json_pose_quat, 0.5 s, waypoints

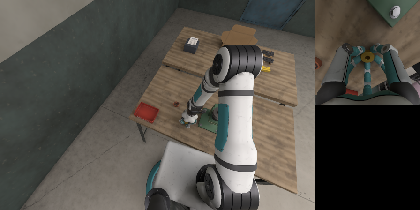R 432 128 16, 0 0 -100, -93 36 0, 33, tips 0 -24 147, 23 -8 147, 14 20 147, -15 20 147, -23 -8 147. Camera 5 210 924, 47 16 -87, 33 -94 0
{"arm": {"position": [0.432, 0.128, 0.016], "rotation": [0.001, 0.565, -0.825, 0.001], "gripper": 0.033, "thumb": [0.000, -0.024, 0.147], "index": [0.023, -0.008, 0.147], "middle": [0.014, 0.020, 0.147], "ring": [-0.015, 0.020, 0.147], "little": [-0.023, -0.008, 0.147]}}

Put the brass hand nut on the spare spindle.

{"arm": {"position": [0.432, 0.128, 0.030], "rotation": [0.001, 0.562, -0.827, 0.001], "gripper": 0.015, "thumb": [0.000, -0.009, 0.139], "index": [0.001, 0.000, 0.134], "middle": [0.001, 0.000, 0.134], "ring": [-0.002, 0.002, 0.134], "little": [-0.001, -0.001, 0.134]}}
